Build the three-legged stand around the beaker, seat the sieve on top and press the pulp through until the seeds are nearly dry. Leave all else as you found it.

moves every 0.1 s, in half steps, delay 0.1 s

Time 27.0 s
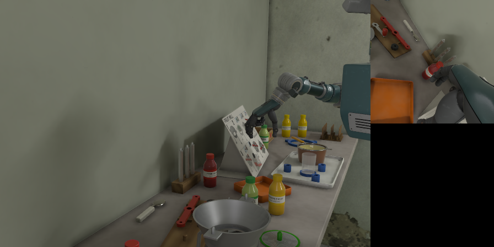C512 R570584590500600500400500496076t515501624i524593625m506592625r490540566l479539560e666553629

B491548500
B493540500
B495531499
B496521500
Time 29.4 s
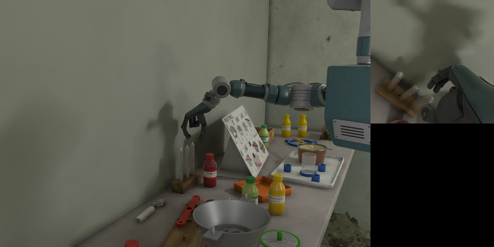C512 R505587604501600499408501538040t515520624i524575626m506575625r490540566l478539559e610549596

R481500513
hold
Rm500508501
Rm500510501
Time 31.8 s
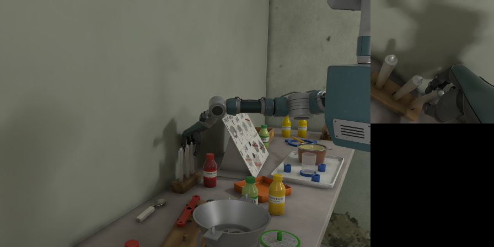C512 R504607610500600500410500543014t515531625i524560626m506561625r490540566l478540559e610557593

Rt500500499i500500499m500495500
Rm500495500
Ri500498499m500499500
Rt501508499i499495499m500498499r500500499
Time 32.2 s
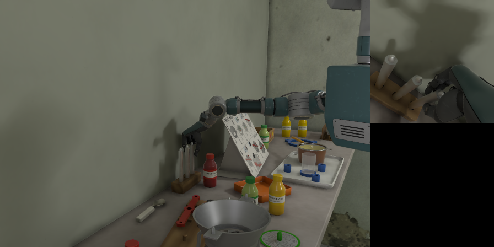C512 R504607610500600500410500543013t515530624i524559626m506555626r490540566l478540559e610557593

Rt501513497i499492498m500496497r500500497l500500498
Rt501514496m500495497l501500497
Rt501511497i499494498m500496498r500500497
Rt501510497r500500497l501501498
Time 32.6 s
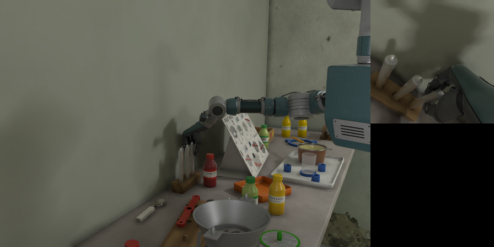C512 R504607610500600500410500543010t515532624i524558626m506555625r490540564l478540557e610557593

Ri498494498r500500497l501500498
Rr500500497l500500498
R500496497
R501480496r500501497l500500498
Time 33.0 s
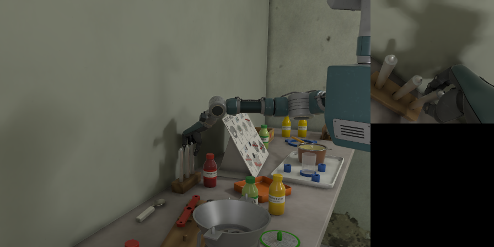C512 R504607610500600500410500543010t515532624i524558626m506555625r490540560l479540555e610557593

R501458496
R501432496500500500500t502511497i499493498r500501498l500501498
R502412494
R502396494t502511497i498491497m500498499r500501499l500501499
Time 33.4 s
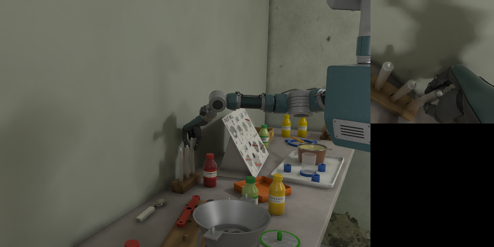C512 R504599610500600500410500543009t514532624i524559626m506553625r490541558l478540553e610554595

R503392497t502512497l500501499e492444509
R505392497t502513496i497489496m500498499r500501499e493442508
R514396496t503513496r499501499e501448508
R539414497t503514496i498487496m499497499e526466519
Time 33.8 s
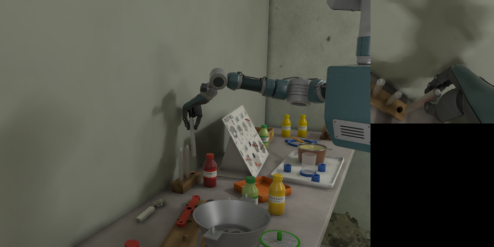C512 R505574610500600500410500543008t514533624i524559626m506552624r490542557l478542551e610540598

R569438499r500501499e556482533
R594468502
R604490502
R607502502
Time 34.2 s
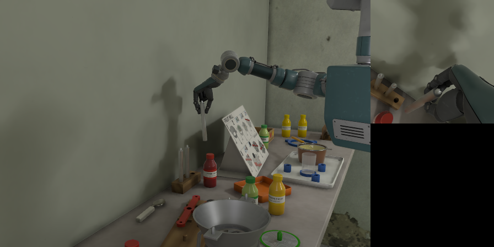C512 R521563610499600501410499543006t513534624i525558627m505551624r490543556l478542551e626539606

R605504501
R606504499t505514496i496487495m501499500
R607504502
R605506506e600504507
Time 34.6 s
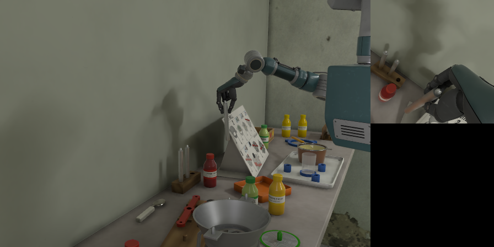C512 R542563611499600501410499543006t513534624i525558627m506551624r490543556l478542551e642542609

R605508514497500497500e605502501
R602508519498502499500e606502494
R600510525e604500487
R597512531498502499500
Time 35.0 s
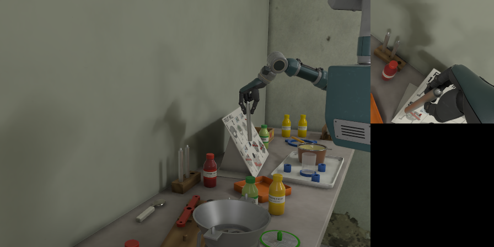C512 R567565615499600501410499544006t514534624i525559627m506551624r490543556l478542551e671543609

R596514538498502499500
R592516543t506514496i497486495m499500500
R590518546500504500500
R589520547
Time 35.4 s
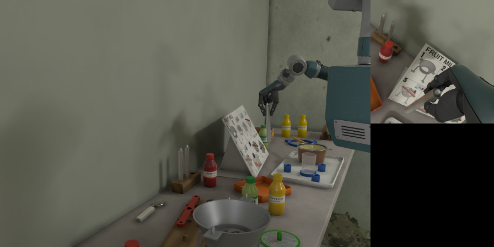C512 R586568623500600500411500545006t514534624i525559627m506551624r490543556l478542551e687542604

R587528546500504497500
R575548541
R558570531500502500500
R534586516
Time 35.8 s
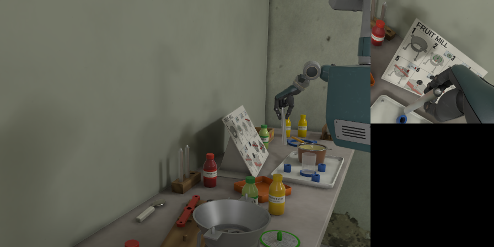C512 R606577635501600500412501548006t514534624i525559627m506551624r490543556l478542551e705540594

R513588503
R501572498
R498548496i496485494m501501500
R500522497
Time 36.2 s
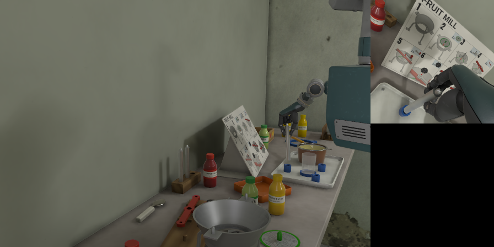C512 R609595636500600500412500548006t514534624i525559627m506552624r490543556l478542551e706542593

R501506496
hold
hold
hold
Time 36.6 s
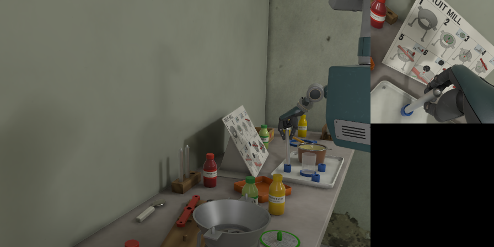C512 R609597636500600500412500548007t514534624i525558626m506552624r490543556l478542551e706543593

hold
R498496499
hold
hold
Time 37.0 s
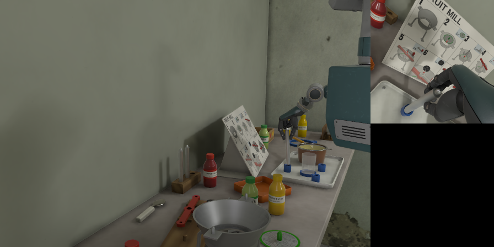C512 R609597636500600500412500548007t514534624i525558626m506552624r490543556l478542551e706543593

Rt507514496i496486495m500501501
hold
hold
R497502503
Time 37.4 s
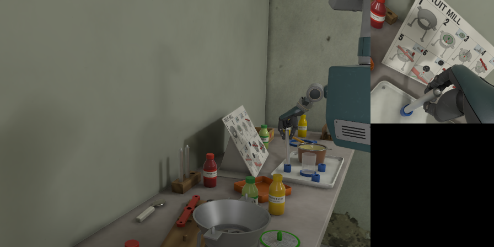C512 R609597636500600500412500548008t516533625i524559627m506552625r490543556l478542551e706543593

R498506509
R499512504t503514495
R498512499
R500508497e499494502
